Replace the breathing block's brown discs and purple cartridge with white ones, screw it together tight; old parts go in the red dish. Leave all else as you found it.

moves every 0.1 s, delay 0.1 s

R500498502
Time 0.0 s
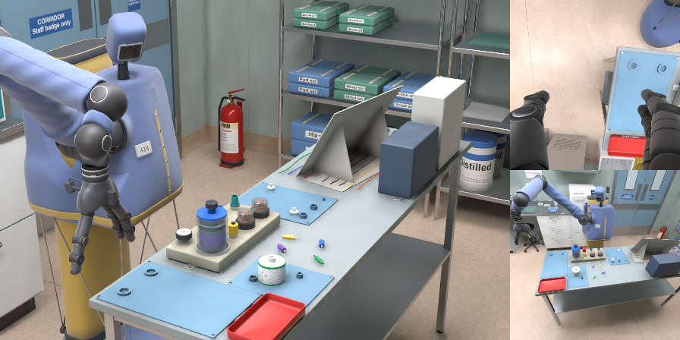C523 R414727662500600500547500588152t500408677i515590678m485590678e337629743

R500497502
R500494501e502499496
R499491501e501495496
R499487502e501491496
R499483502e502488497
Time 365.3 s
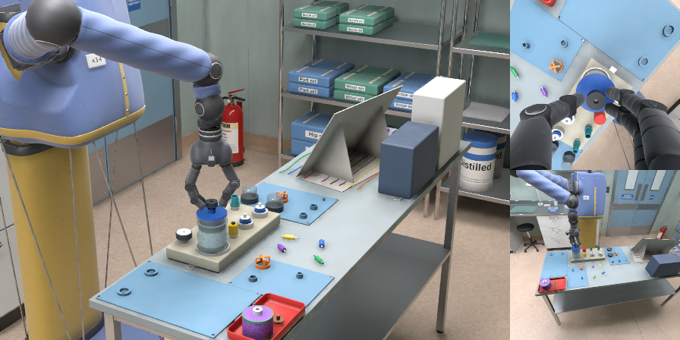C523 R473733744501600500401501489035t500470677i515528679m485529678e391600691

R499498502500450500500e502492504
R499499502500449500500
R499499503500449500500
R498499503500449500500e501493503
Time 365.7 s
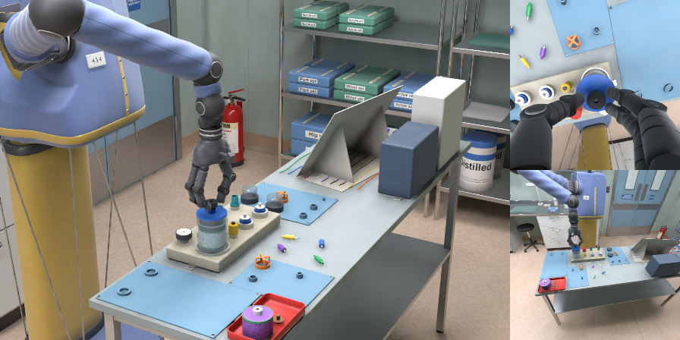C523 R473733744500600499433499426035t500470677i515528679m485529678e393595693

R499498502500450499500
R499498501500451499500e500491504
R498499501500451500500
R498498502500450500500
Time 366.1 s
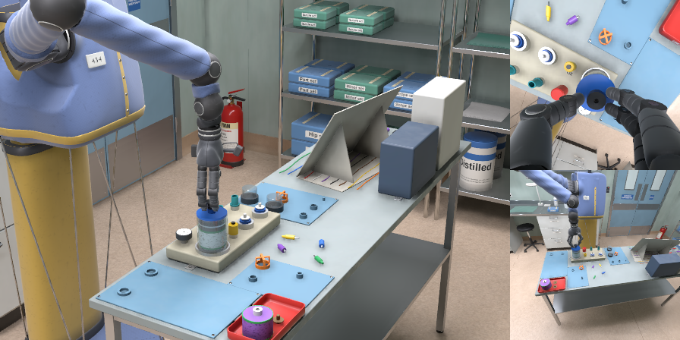C523 R473733744501600499498499400035t500470677i515528679m485529678e393592695

R499498502500452500500e502492505
R500498501500467500500
R499499501500485500500
R499499501500497500500
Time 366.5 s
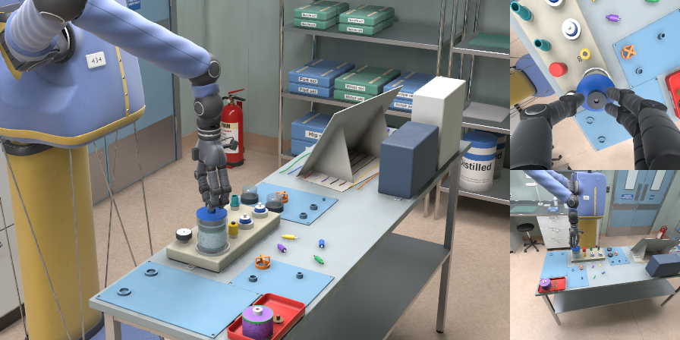C523 R472733744501600499552499414035t500470677i515528679m485529678e394588697

hold
Rt500503500i500496500m500497500
R500498502500501500500t500506500i500494500m500495500
R500498502500502500500m500495500e498509495
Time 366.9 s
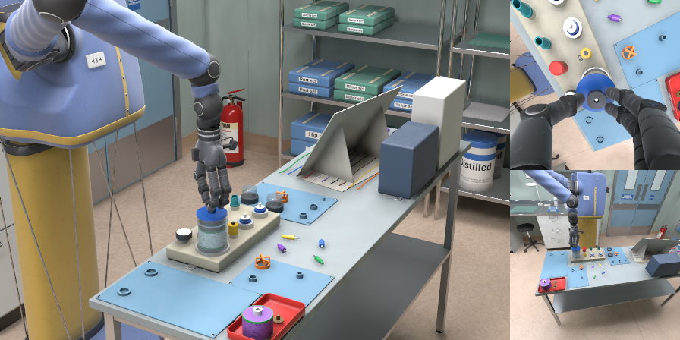C523 R472733744501600499552499415033t500472677i515526679m485528678e394588697

R500498502500503500500t500506500i500494500m500495500e496515491
R499499501500504500500t500502500i500499500m500495500e496517491
R499499501500503500500t500504499i500496499m500497499e497511494
R499499501499503500500t500514494i500488495m500490496e499507497
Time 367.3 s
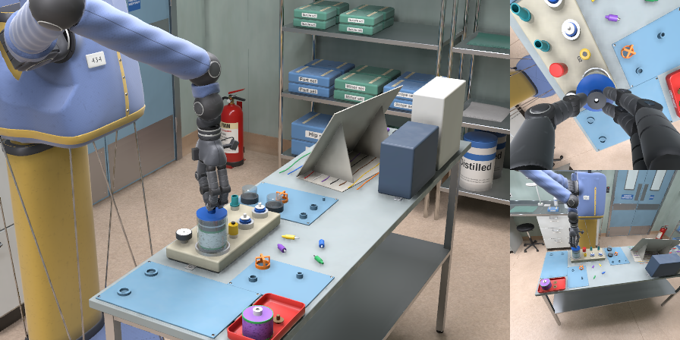C523 R472733744500600500548499412025t500476677i515523679m485523679e393591695

R500499502499503500500t500525489i500480492m500483493e500504498
R500499502500505500500t500529486i500477490m500480492e499503498
R500498502500519500500
R500498502500537500500i500477491
